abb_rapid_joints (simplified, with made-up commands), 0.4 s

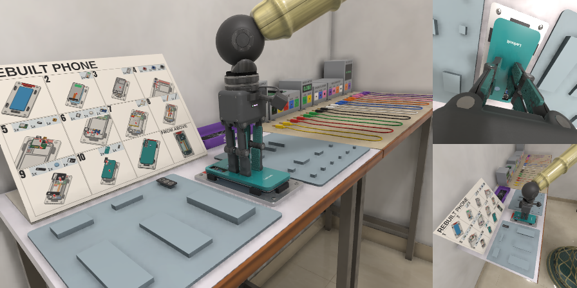R joints 141 24 37 103 -45 -63 46, 724 -123 924, 0 0 -100, 3 100 0, 24. Torso joints 442. Camera 370 319 1140, 67 -69 -29, -73 -68 -7
MoveAbsJ [141.3,24.3,37.4,102.8,-45.3,-62.9,46.4], v10, fine, tool0;
g_MoveTo 23.7;
Set_torso [442.3];

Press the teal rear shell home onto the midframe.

MoveAbsJ [140.2,24.0,36.7,103.1,-45.8,-61.5,46.5], v20, fine, tool0;
Set_torso [441.2];
